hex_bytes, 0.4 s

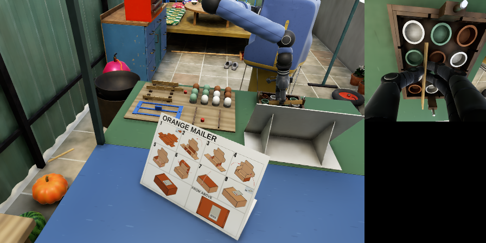R 596 722 1228, 20 98 3, 18 -6 98, 0, tips 0 -12 175, 15 9 177, -15 8 177. Base. Camera 1604, 2 59 81, 100 -3 0

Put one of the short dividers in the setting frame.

7FA7E582080E81A81CFFB800800800800800800800800800800800800
